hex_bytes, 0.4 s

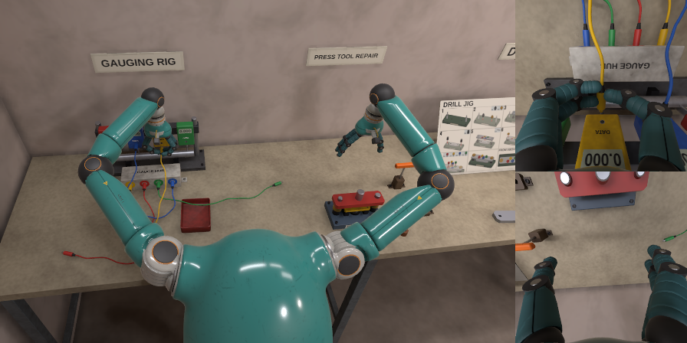R 396 858 998, -3 100 9, -99 -2 -13, 126, tips 0 -75 146, 12 74 147, -12 74 147. L -296 950 1038, 0 100 -1, -100 0 -9, 4, tips 0 12 129, 12 -8 130, -12 -10 131. Base. Camera 1923, 4 70 71, 100 -5 0

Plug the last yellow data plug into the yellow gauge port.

8008008008008008000008008008008008008008008008007AC8158017EB7A97C6FFF800800800800800800800800800800800800
